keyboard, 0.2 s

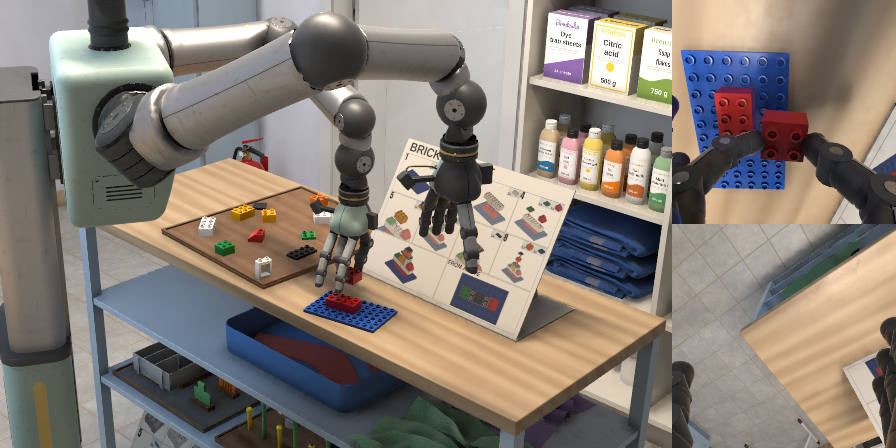R 193 692 1533, 0 100 0, -28 0 96, 126, tips 0 -75 145, 23 74 147, 0 74 147, -23 74 147. L 37 904 1877, -1 100 0, 58 0 82, 25, tips 0 22 144, 23 -79 145, 0 -21 146, -23 -77 145. Base. Camera 1835, 0 39 92, 100 -1 0

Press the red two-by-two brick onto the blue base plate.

L> d17 f1 s39 q2 x15
